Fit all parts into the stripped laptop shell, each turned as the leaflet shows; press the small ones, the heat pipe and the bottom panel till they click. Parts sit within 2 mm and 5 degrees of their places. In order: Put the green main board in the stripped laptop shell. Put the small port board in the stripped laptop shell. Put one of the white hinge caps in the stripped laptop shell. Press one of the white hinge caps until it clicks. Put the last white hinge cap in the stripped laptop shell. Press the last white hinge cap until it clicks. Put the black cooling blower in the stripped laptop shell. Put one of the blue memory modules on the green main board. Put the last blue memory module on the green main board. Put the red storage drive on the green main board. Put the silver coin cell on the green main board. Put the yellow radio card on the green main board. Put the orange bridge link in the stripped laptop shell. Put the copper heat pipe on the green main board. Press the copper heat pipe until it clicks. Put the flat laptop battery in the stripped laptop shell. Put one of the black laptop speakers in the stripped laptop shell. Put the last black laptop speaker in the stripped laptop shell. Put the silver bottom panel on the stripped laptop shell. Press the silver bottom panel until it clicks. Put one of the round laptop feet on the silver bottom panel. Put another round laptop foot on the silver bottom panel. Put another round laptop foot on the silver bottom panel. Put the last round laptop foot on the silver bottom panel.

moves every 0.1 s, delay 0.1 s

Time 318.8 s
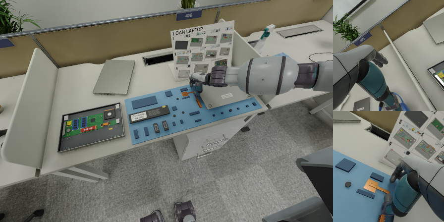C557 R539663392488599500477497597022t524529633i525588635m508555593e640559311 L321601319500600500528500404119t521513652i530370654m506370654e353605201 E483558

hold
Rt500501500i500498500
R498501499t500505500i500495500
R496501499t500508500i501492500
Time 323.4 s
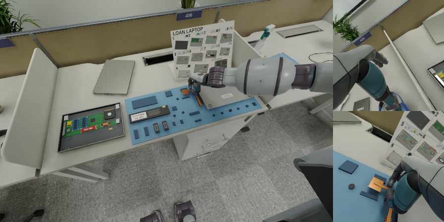C557 R537662392488599500477497597000t524546634i528569636m509556579e640560311 L321601319500600500528500404119t521513652i530370654m506370654e353605201 E483558

R482482495499493500500e497491506
R468487491500489500500e489495513
R455492488500486500500e483500518
R449496486499484500500e478504521
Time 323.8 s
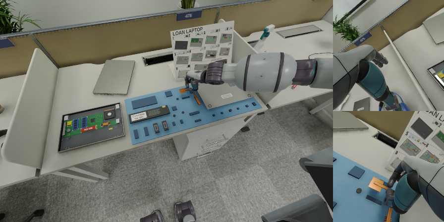C557 R527655389488599499466497594000t524546634i528569636m509556579e636558316 L321601319500600500528500404119t521513652i530370654m506370654e353605201 E483558

R446498486499483500500e474505524
R446498486500483500500e472504524
R446500485500483500500e469504525
R446499485500483501500e467502525
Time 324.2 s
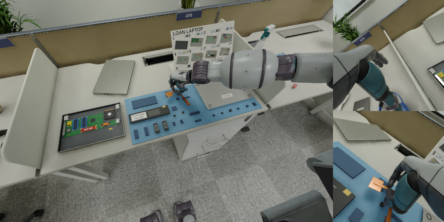C557 R504655383490599496444498583000t524546634i528569636m509556579e624560326 L321601319500600500528500404119t521513652i530370654m506370654e353605201 E483558

R446502485499483500500e464501525
R446501486500483500500e462500525
R446500485500483501500e459497525
R447502484499483501500e459498523
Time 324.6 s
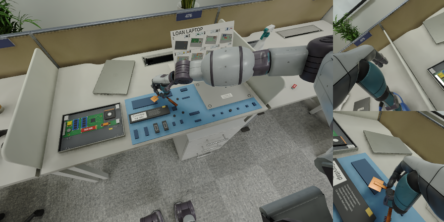C557 R481655377491599494425498566000t524546634i528569636m509556579e608560337 L321601319500600500528500404119t521513652i530370654m506370654e353605201 E483558

R446499486500483500500e454495523
R446500485500483500500e451494522
R446500485499483500500e449493520
R446500485499483501500e447493518
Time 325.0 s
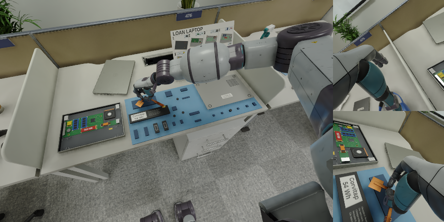C557 R458655370493599491411498546000t524546634i528569636m509556579e587558346 L321602319500600500528500404119t521513652i530370654m506370654e353605201 E483558

R446501485500483501500e445494515
R446500485500483500500e445497512
R446500485500483500500e445503508
R446501485500483500500e447510503
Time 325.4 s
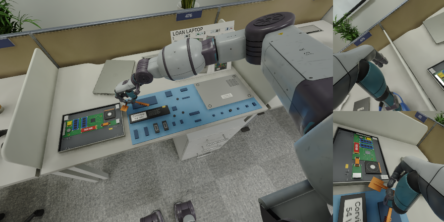C557 R436656364496599489402498522000t524546634i528569636m509556579e564557352 L321601319500600500528500404119t521513652i530370654m506370654e353605201 E483558

R446500486500483501500e448516499
R446500485500483501500e448520495
R447503484500483500500e446524492
R447503485500484500500e444522488
